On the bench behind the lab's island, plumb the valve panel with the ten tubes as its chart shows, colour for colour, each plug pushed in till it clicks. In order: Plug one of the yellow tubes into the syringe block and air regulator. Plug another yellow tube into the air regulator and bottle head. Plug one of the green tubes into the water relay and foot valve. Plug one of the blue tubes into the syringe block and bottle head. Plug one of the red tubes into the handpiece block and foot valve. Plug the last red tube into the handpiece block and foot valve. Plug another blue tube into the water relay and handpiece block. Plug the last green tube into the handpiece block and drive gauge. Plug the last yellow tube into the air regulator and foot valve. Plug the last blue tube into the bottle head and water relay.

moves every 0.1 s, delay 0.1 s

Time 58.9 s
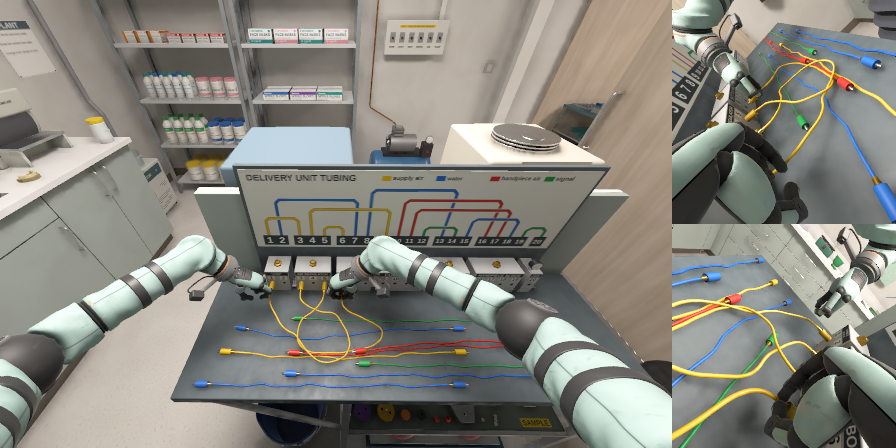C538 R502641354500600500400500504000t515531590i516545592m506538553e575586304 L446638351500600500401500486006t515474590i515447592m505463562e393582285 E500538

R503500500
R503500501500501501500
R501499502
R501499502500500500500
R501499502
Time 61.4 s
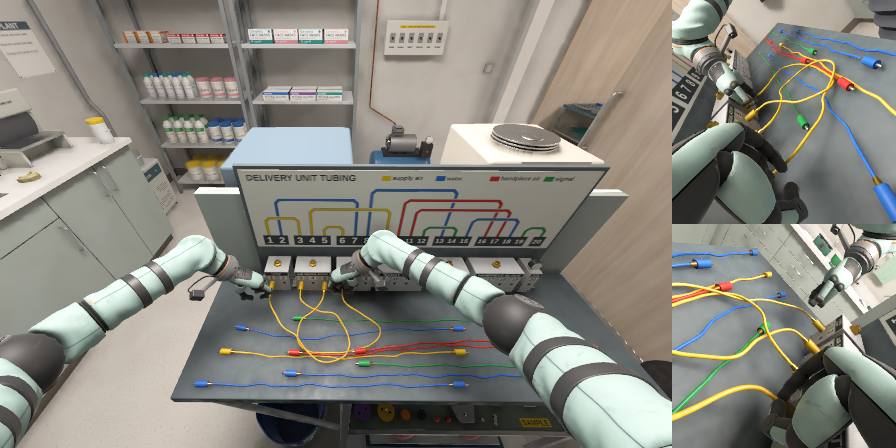C538 R503642360500600500400500504000t517531590i516545592m506538552e571585306 L446638352500600500401500486006t515474590i515447592m505463562e393582286 E500538

R501499497t499503499i501498498m500500502
R501499497t499498500i500504499m500500505
R501497497t499495500i499507500m500499509 L501498499500499500500
R502489496500501500500t499495500i499507500 L498498498500497500500
R505482494500503500500t499496500 L496497497500494500500
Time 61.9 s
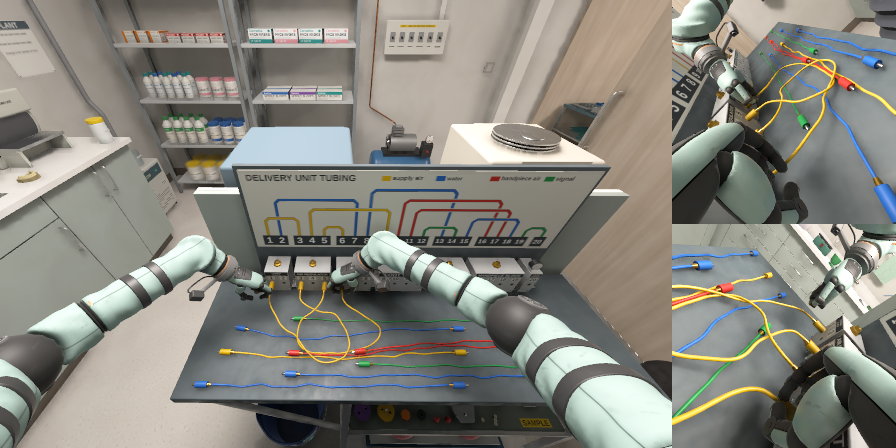C538 R503641359500600500400500505002t515529590i515550591m506537559e572585305 L446638351500600500401500485006t515474590i515447592m505463562e393582285 E500538

R513485494500509500500m500500502 L493495496500489500500
R522491494500515500500 L490495496500485500500
R526495493500517501500 L489496496500484500500
R527497493500518501500 L488496497500483500500
R526497494499518500500 L488497497500483500500
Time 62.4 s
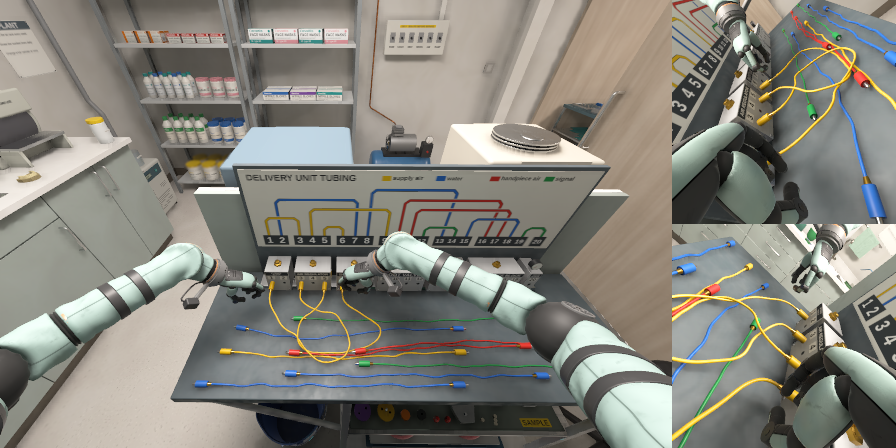C538 R513636356500600501404500528006t514526590i515553591m506537562e586584302 L440637350500600500408500461006t515474590i515447592m505463562e387581280 E500538

R526498494499518500500 L488497497500483500500
R526498494500518500500 L487497497500483500500
R526498494500518500500 L487498496500483500500
R526498494500518500500 L488498496500483500500
R526498494500518500500 L488498496500483500500
